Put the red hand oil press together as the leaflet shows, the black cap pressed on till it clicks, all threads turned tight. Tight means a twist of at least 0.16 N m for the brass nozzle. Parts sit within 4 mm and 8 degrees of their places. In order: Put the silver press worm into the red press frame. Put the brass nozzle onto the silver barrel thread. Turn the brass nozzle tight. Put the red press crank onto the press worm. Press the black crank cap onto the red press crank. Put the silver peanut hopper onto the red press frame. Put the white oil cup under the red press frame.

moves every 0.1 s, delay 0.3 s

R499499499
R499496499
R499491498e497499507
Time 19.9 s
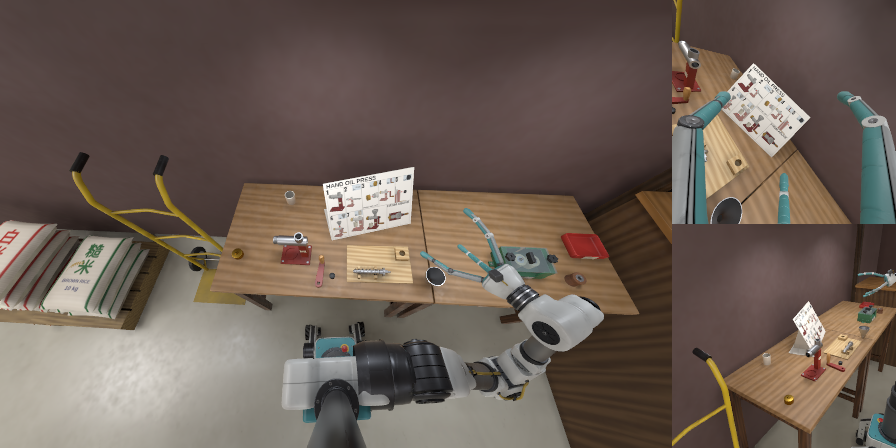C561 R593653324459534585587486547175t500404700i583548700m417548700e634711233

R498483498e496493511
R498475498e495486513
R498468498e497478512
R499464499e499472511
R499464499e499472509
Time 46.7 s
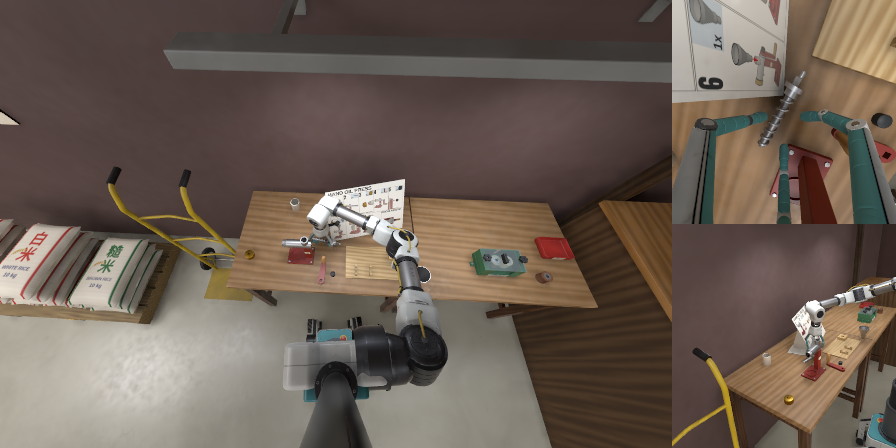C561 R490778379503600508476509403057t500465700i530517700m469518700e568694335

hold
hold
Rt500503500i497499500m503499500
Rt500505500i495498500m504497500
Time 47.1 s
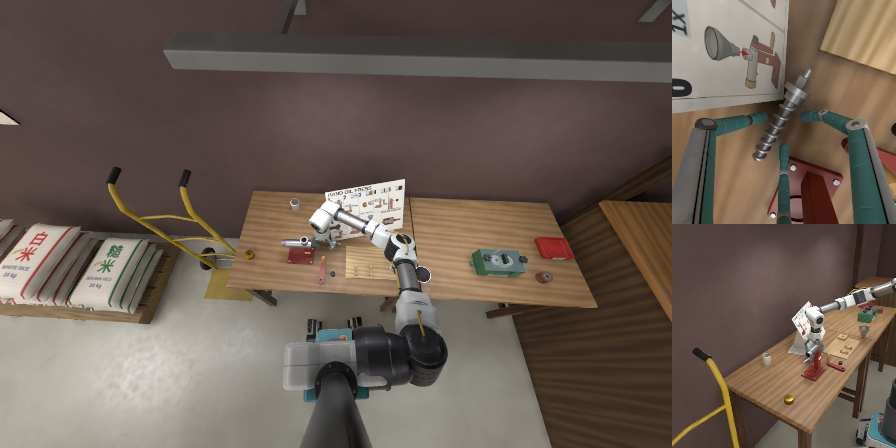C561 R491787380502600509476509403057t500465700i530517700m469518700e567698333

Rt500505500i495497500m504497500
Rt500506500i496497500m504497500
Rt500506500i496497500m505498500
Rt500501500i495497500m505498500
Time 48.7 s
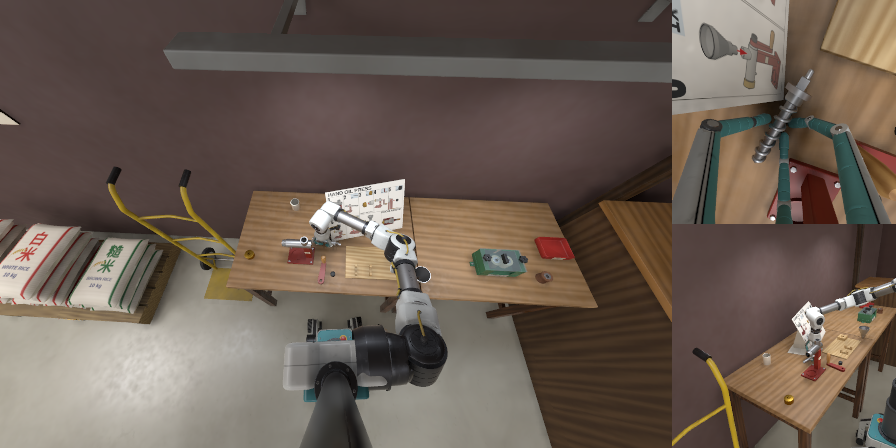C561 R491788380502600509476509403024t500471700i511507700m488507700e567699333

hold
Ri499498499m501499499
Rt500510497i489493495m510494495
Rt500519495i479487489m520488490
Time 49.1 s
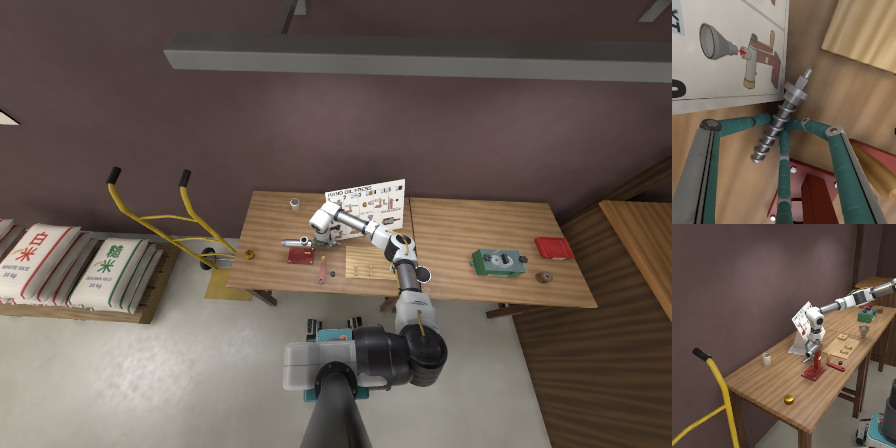C561 R491788380502600509476509403017t500470700i505504700m493504700e567699333

Rt500525493i472483485m527484486
Rt500523493m526484486
Rt500523493
hold
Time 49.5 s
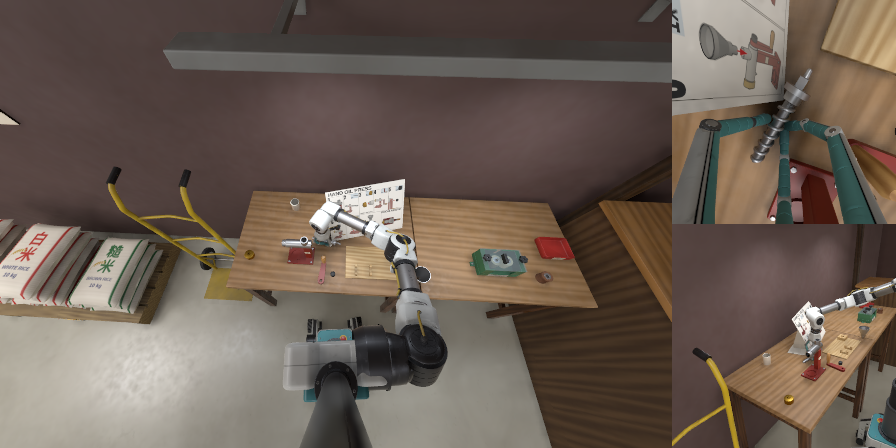C561 R491788380502600509476509403014t500471699i504503700m495504699e567699333

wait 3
R499497499
hold
hold
R499492499
R500486498
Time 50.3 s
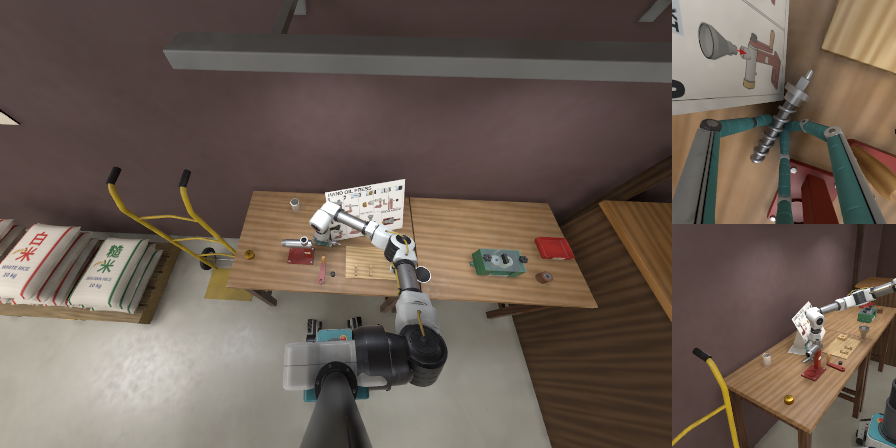C561 R491788380502600509476509403012t500473699i503503699m496504699e567699333

R501478498
R502474497
R502474497
R501478496
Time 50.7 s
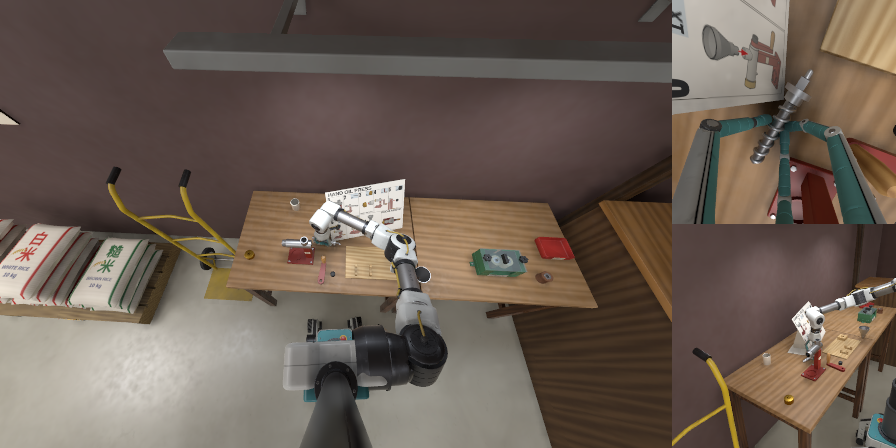C561 R491787380502600509476509403012t500473699i503503699m496504699e567698333

R500485498
R500491498
hold
hold
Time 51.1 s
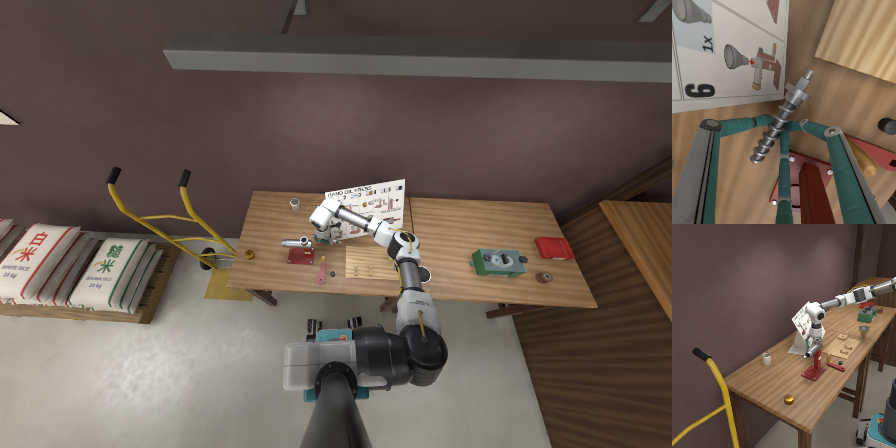C561 R491779379502600509476509403012t500473699i503503699m496504699e570695334

hold
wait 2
R499499499
hold
R499499499
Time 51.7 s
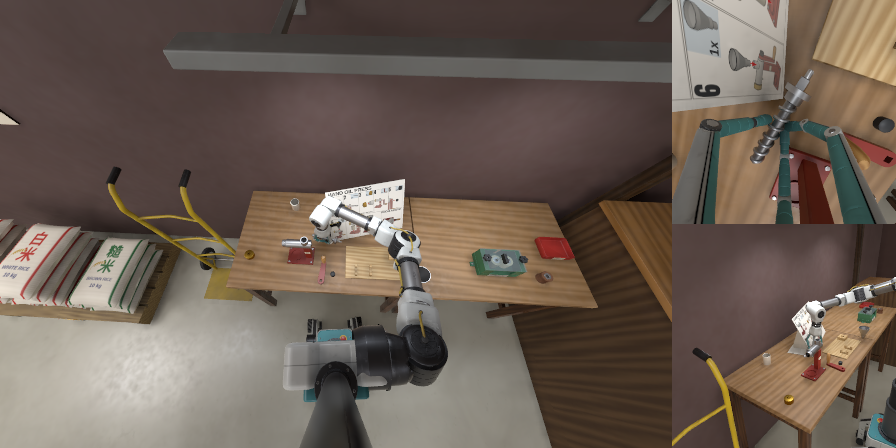C561 R492778379502600509476509403012t500473699i503503699m496504699e570694335

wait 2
R506489497502499500500
R513479494504497500500
R522463487508494499500
R526453477511491499500
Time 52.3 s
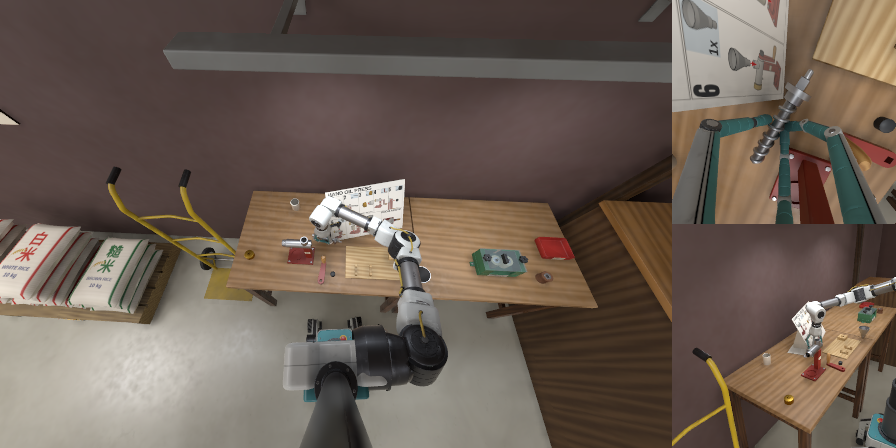C561 R492778379502600509476509403012t500473699i503503699m496504699e570694334

R522449464514490498500
R515452453515489498500
R506460451514489498500
R500467455512491498500
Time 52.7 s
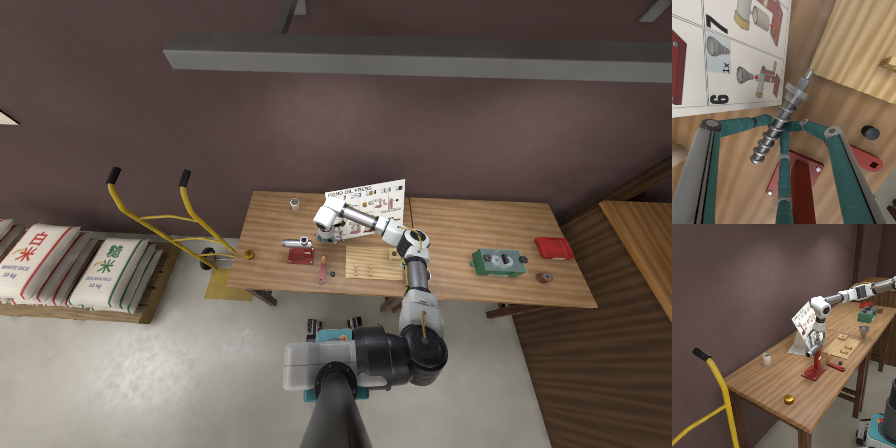C561 R496771377502599514480514403012t500473699i503503699m496504699e580691334

R498476465509493499500
R498483474506495499500
R499490485i474483485
hold
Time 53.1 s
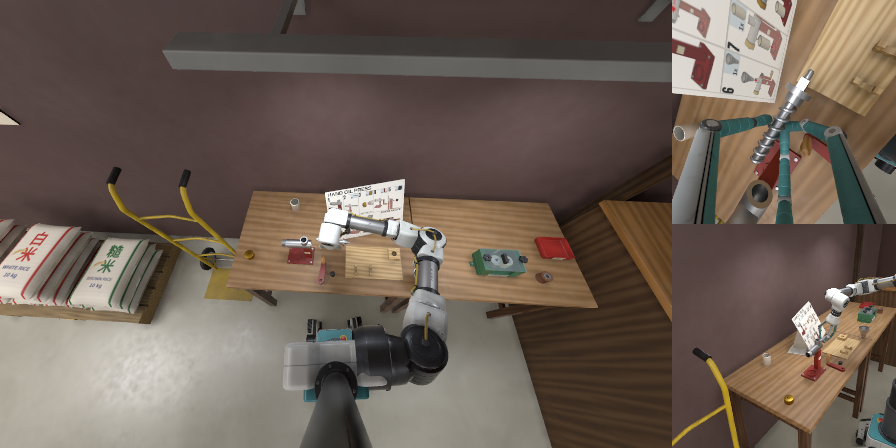C561 R501755364500595532493532406012t500473699i503504699m496504699e589685333

R499497497
hold
hold
hold
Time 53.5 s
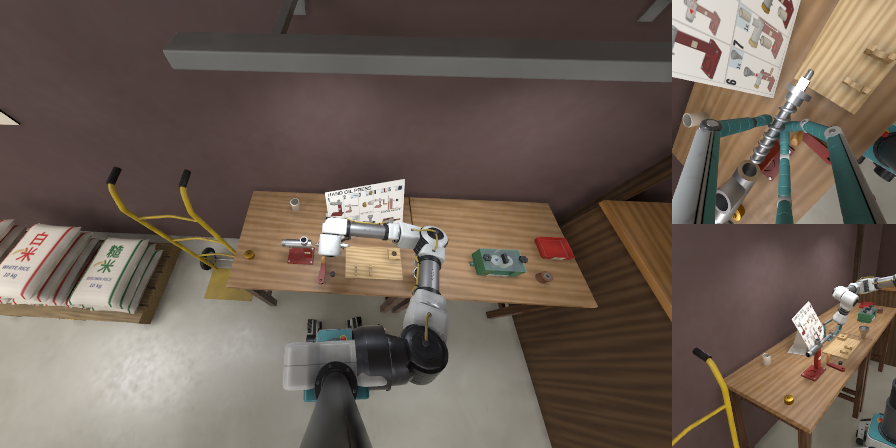C561 R501751358499593537497537407012t500473699i503504699m496504699e590684334

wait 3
R498498499
R495498499
R493499499
R492499499
R491499499
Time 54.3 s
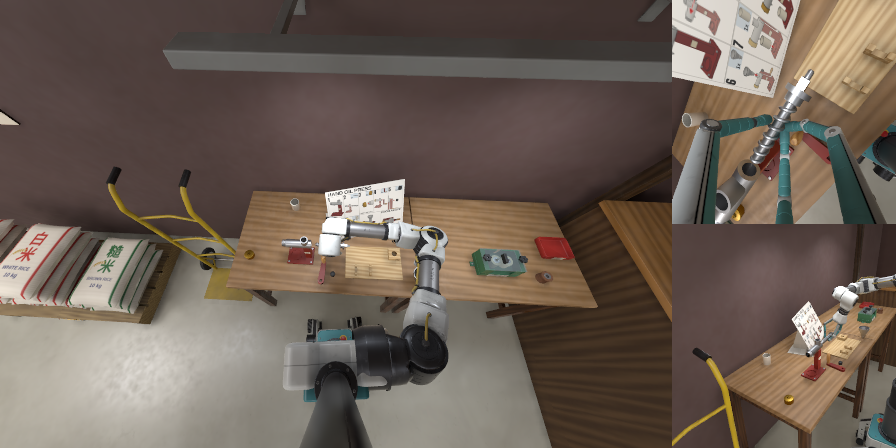C561 R501751357499593537497537407012t500473699i503504699m496504699e590684334

R491498499
R491498499
R492498500501500500500
R492499500
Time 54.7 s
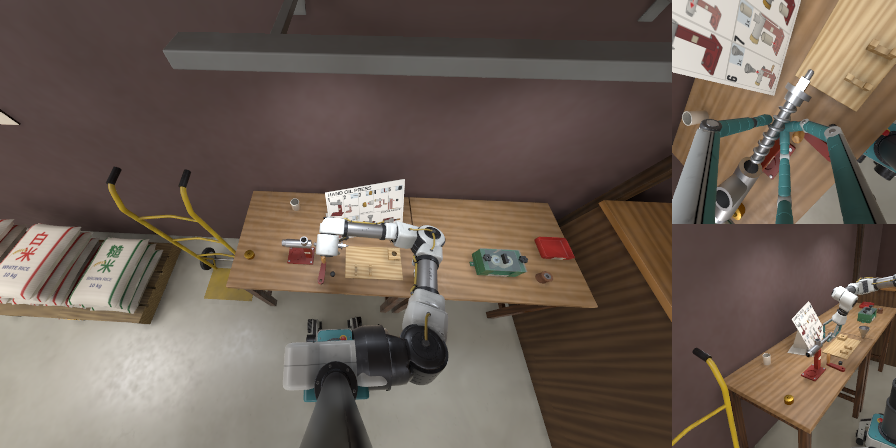C561 R498751358499593537497537407012t500473699i503504699m496504699e588684334

R492499499
R491498499
R491498499
R491498499
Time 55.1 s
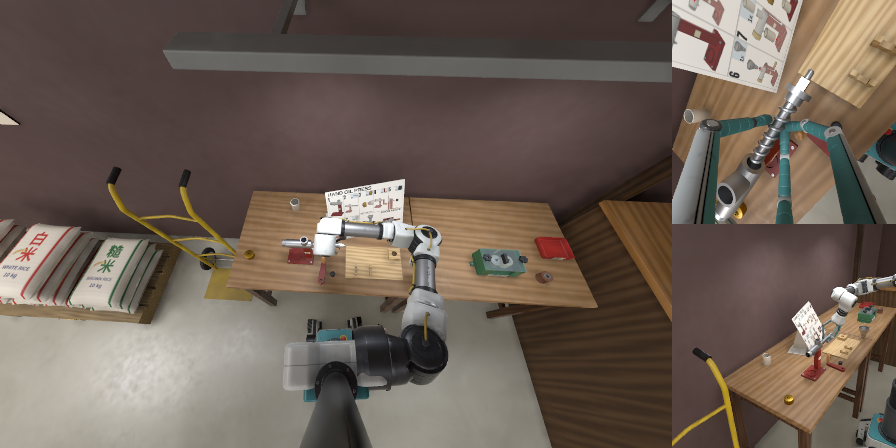C561 R496751358499593538497538407012t500473699i503504699m496504699e585685335

R492498499
R492498499
R492498499
R491498499
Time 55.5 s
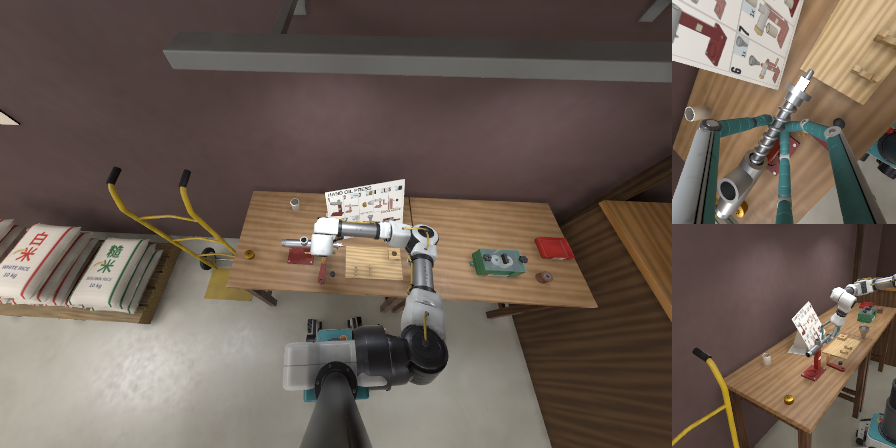C561 R493752358499593538497538407012t500473699i503504699m496504699e583685336

R491498499
R491498499
R491498499
R492498499
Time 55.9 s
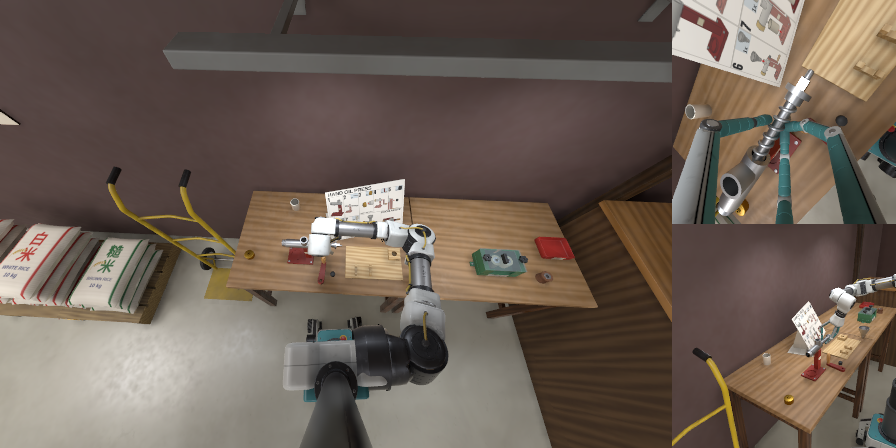C561 R491752358499593538497538407012t500473699i503504699m496504699e580685336

R492498499
R492498499
R491498499
R491497499
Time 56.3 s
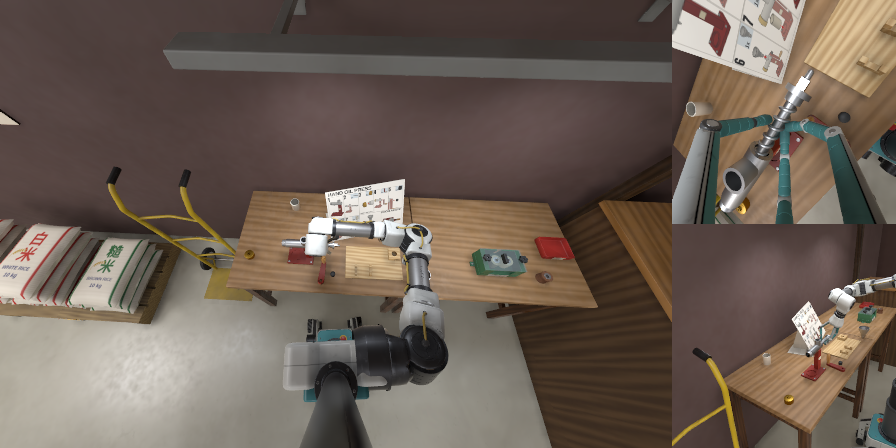C561 R489752358499593538497538407012t500473699i503504699m496504699e578686337

R492497499
hold
R497498499
hold
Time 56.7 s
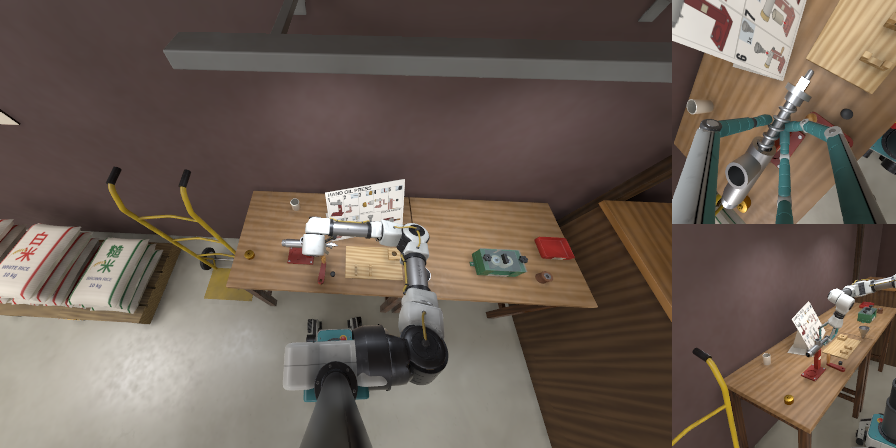C561 R486752358499593538497538407012t500473699i503504699m496504699e576686337

hold
R499499499t500521494i475484486m524485487
Rt500514496i489492492m511492493
Rt500503499i510504498m490504499
Rt500497501i522511500m479511501
Rt500496501i524510501m476510501
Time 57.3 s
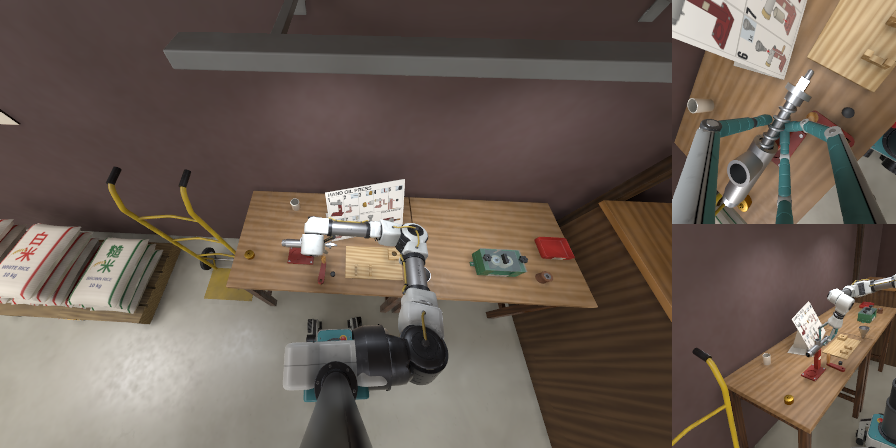C561 R485752358499593538497538407012t500473699i503504699m496504699e575686337

Rt500496501i520508501m482508501
Ri506503500m495502500
Ri499500500m501500500
hold
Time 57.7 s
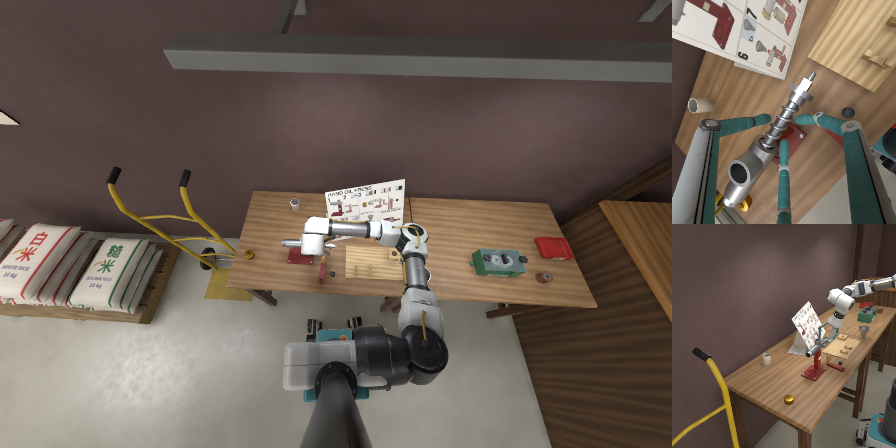C561 R485751359499593538497538407046t500470699i526515699m474515699e575686338

hold
R499499498t500501500
hold
hold
hold
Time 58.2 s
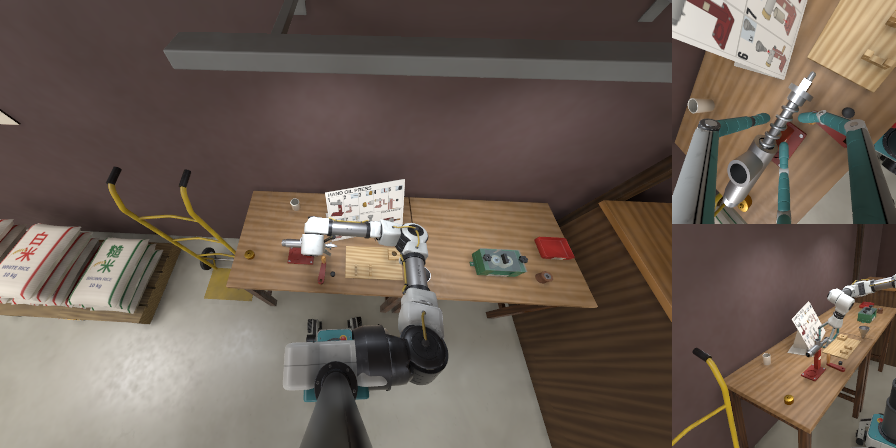C561 R486751359499593538497538407049t500470700i527516699m473516699e575686338

R499495498t500504500i497499500m503498500
R502486494500501500500t500510500i493496500m508496500
R506479491500505502500t500511500i491494500m510494500
R513480492500517506500t500501499i500499500m501500500
R519486495500529511500t500503498i495497498m504497498
R522492500500538515500t500509497i489494497m510494497
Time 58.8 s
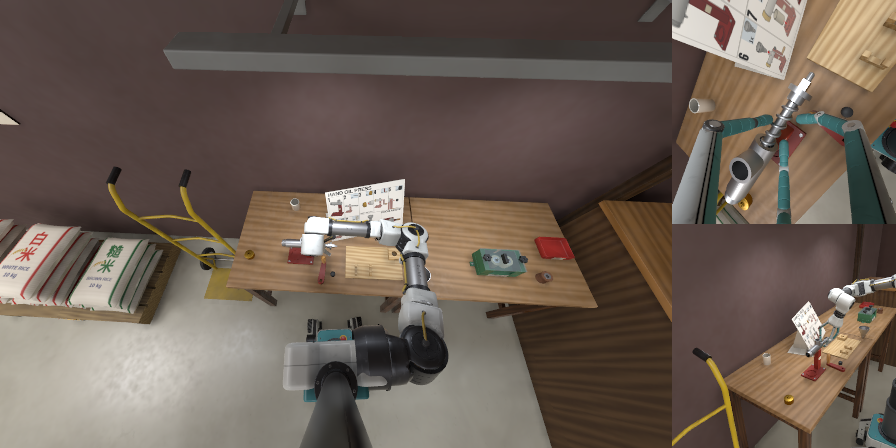C561 R486749358499593538497538408038t500476700i522513699m478513699e575685338

R523496502500542516500t500498501i501501501m499500501e523510490
R524497503501544517500t500500502i501501502m500500502e524502492
R523497503501545517500t500502500i497498500m503498500e523503491
R523497503501545517500t500500501i501500500m500500501e523508489
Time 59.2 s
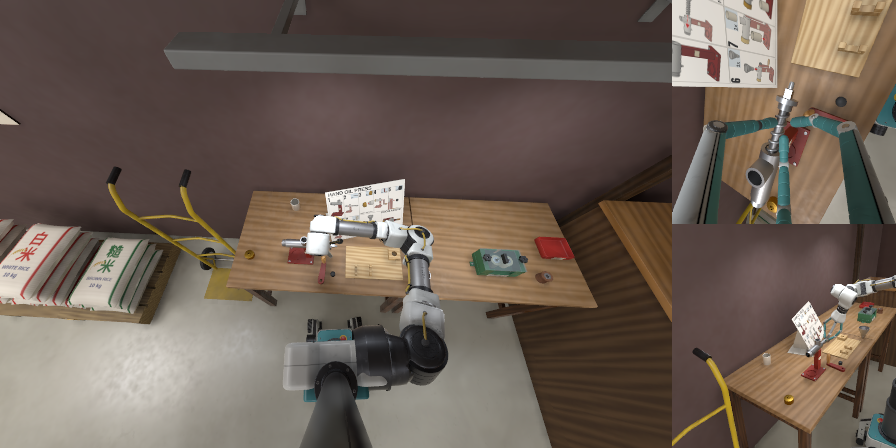C561 R491745357500593538470536412023t500482698i516509697m484509697e579687336

R523498502500545517500t500499500i500500501m499501500
R524498502500545517500
R523498503500544517500t500501500
R521499502501540516500i499500500
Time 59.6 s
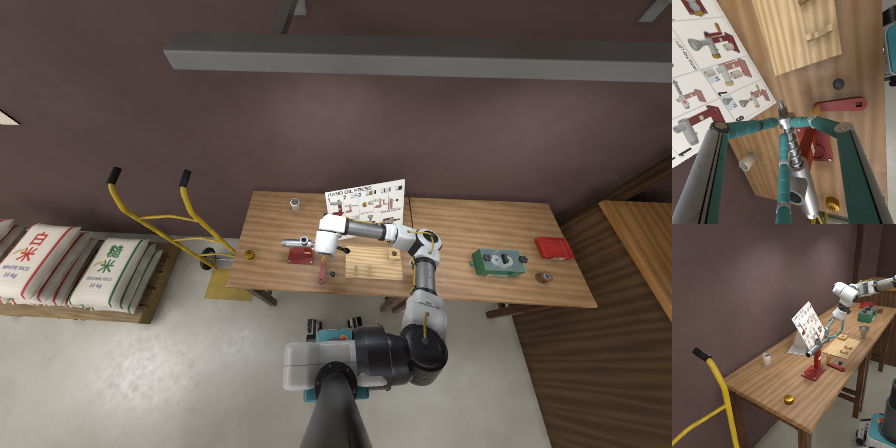C561 R500744358501592538421524444023t500482699i516509699m485508699e586689333

R517504502501534513500
R510515501501523509500
R502522500500514505500
R491520500
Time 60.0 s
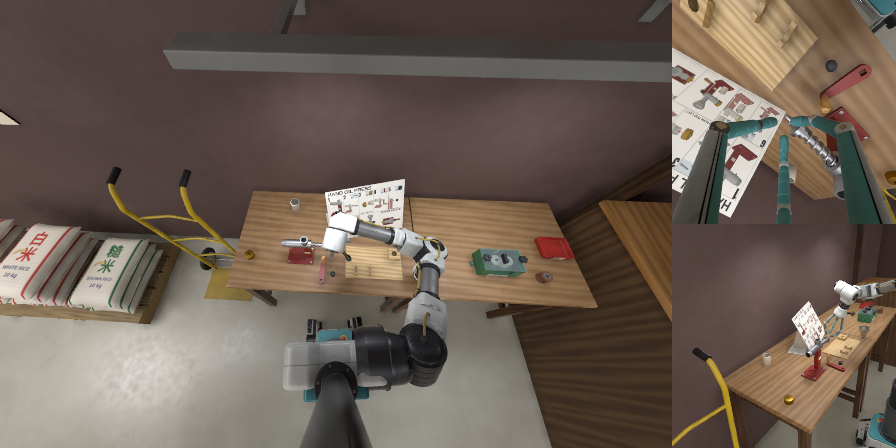C561 R508744359501593538401506488024t500482700i516509700m484509699e593695328

R482512500
R475504501
R472499500
R469497500
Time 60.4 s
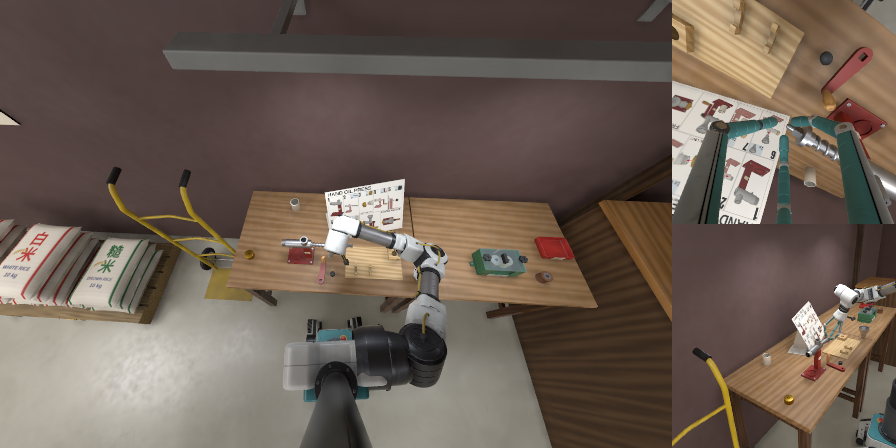C561 R508750360502593537400500505024t500482700i516509700m484510699e594700324

R465496501m501503501
R463497501i500504500e470498511
R464497501m502503501
R467497500i499503500
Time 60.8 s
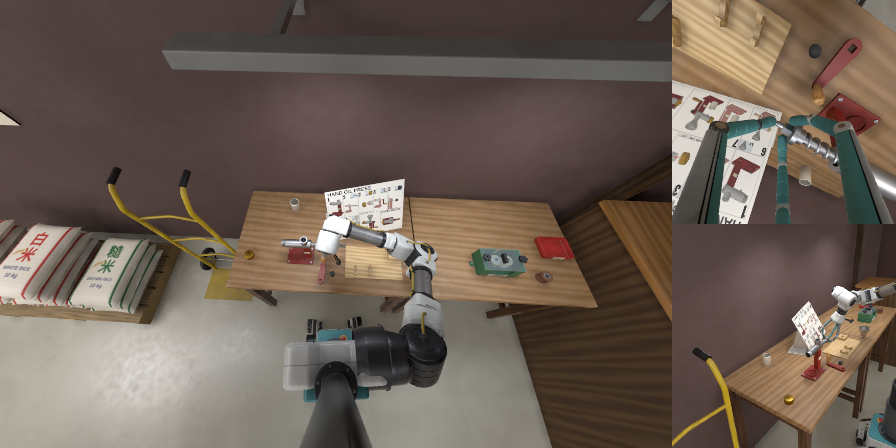C561 R499751360502593537400500505024t500480700i516506699m483507699e585702327

R471498500m501502500
R477498500
R482498500
R486498500m501501500
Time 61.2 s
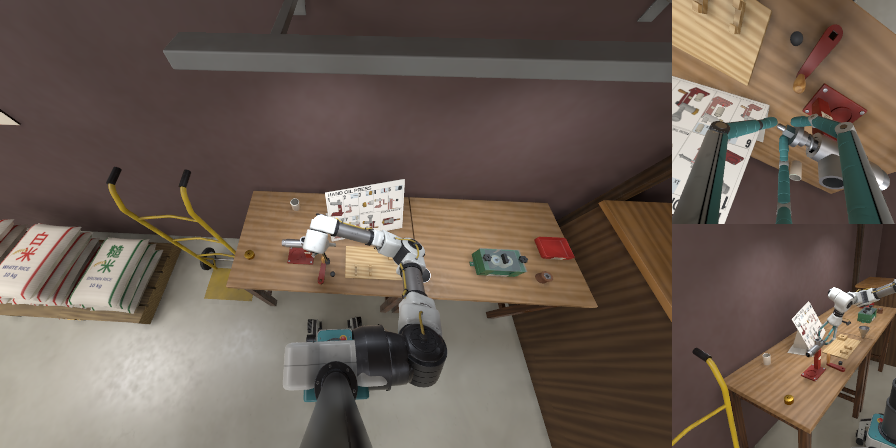C561 R489750361502593537400500505024t500482700i516510699m484509700e575702330

R489499500
R492499499
R495499499
hold
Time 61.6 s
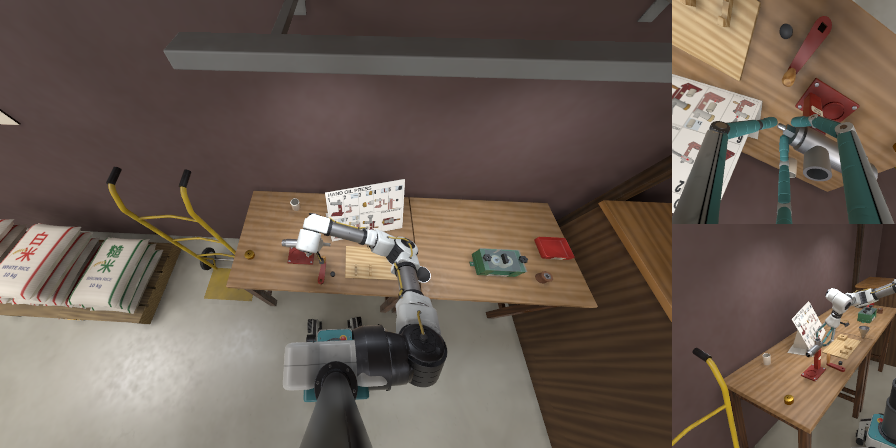C561 R483750361502593537400500505024t500482700i516510699m484510700e569702331

hold
Rm500502500
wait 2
Rm500503500
R499497498
R504490495
R509479491
R514463487501498500500i499503501
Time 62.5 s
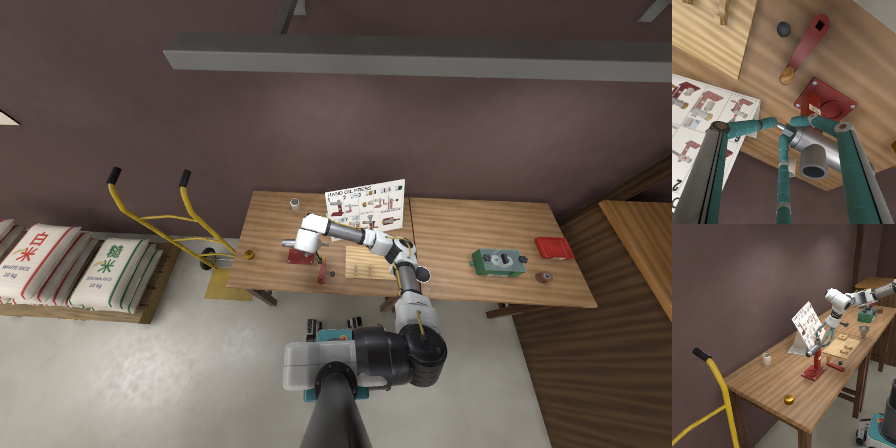C561 R482750361502593537400500505023t500482700i516508699m485508700e567702332

R518449487501496499500i501500500m499499500
R522437496501489497500i501498500
R527431507501481494500t500496500i504500500m496500500e529446517
R533431517502472491500t500491500i508504500m492504500e544421517
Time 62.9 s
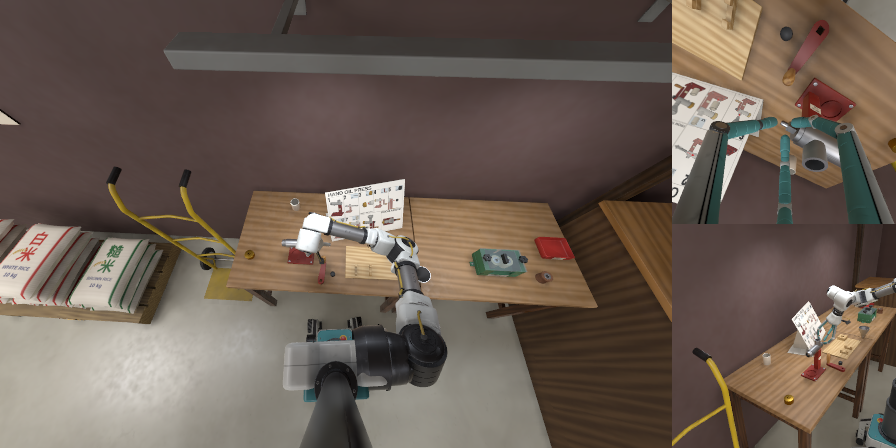C561 R485745359502593538400500504024t500482700i515511700m485511700e570700332

R538437522502467489500t500486500i512507500m488507500e554411510
R539449523501464487500t500484500i514508500m486508500e556418500
R537462521500465487500t500488500i511506500m489506500e550441491
R532476518500468488500t500493500
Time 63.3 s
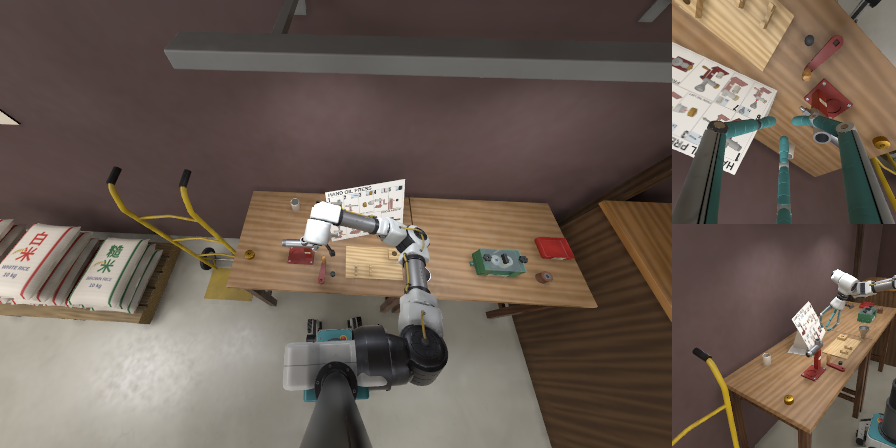C561 R493724360499592539401505486033t500477700i520511700m480511700e578684337

R526485515500474490500
R518493511500480492500
R512496507500487494500
R505498503500492497500
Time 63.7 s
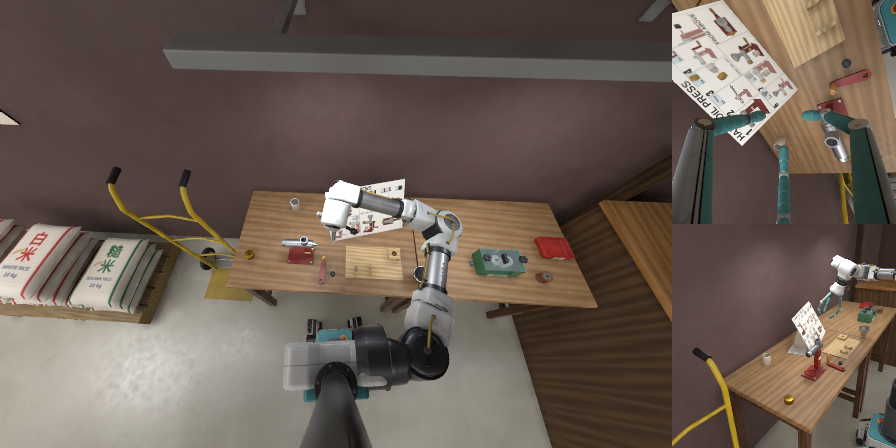C561 R504710367497592540413517453064t500461700i533519700m467519700e594662337

hold
hold
hold
hold
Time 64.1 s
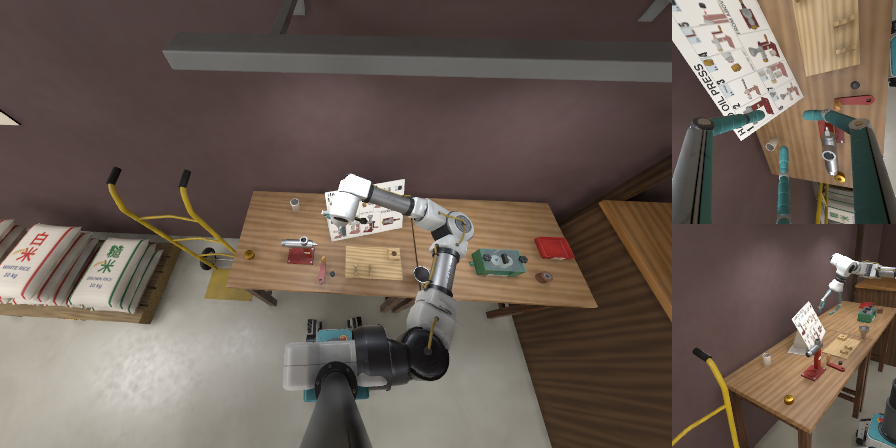C561 R510708371496592539428524435067t500460700i534520700m466520700e599660334

B500502500
B500507500
B500514499
B500521499
B499528499
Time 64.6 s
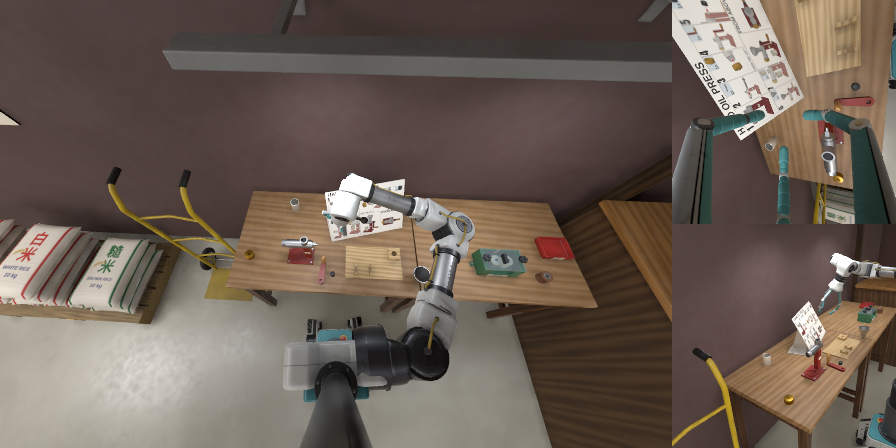C561 R510708371495592539429524434067t500460700i534520700m466520700e599660334

B499535499
B499540498
B500545498
B499550498
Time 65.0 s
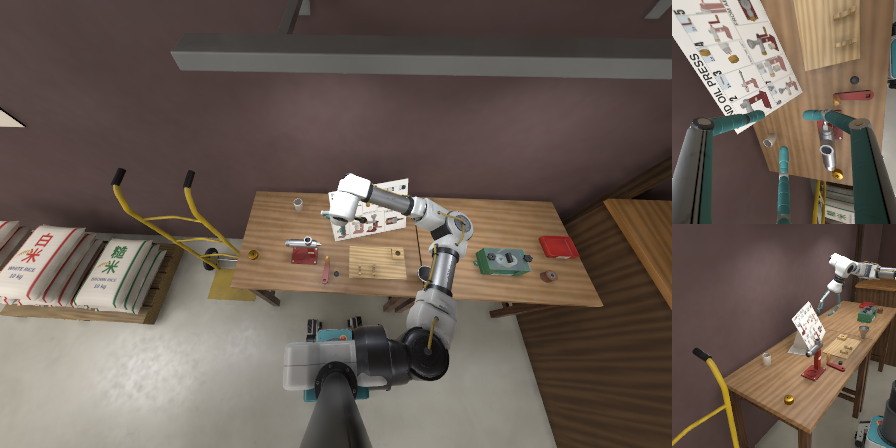C561 R508708371495592539429524434067t500460700i534520700m466520700e593660334

B499555497
B499560497
B499564497
B499567497
